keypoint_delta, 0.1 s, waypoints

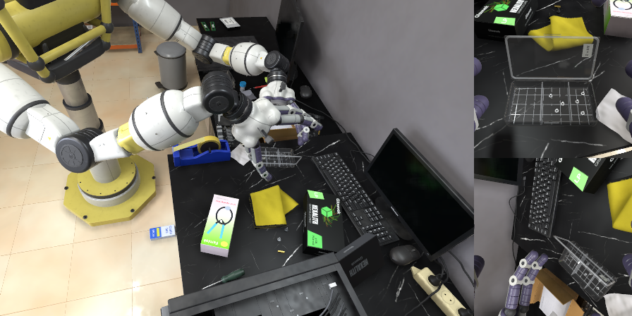R 228 711 673, 71 69 12, -61 69 -39, 202, tips 29 -117 234, 29 117 235, -29 116 235, -29 -116 235. L 235 841 845, 1 47 -88, -100 -1 -2, 190, tips 29 108 235, 29 -108 234, -29 -108 235, -29 107 235. Camera 944, 6 76 65, 100 -8 0

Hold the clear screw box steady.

R529499520508479475509503525t500500500i500501499r500500500 L500500500507501498498500504t500499500i500502501m500501500r500498500
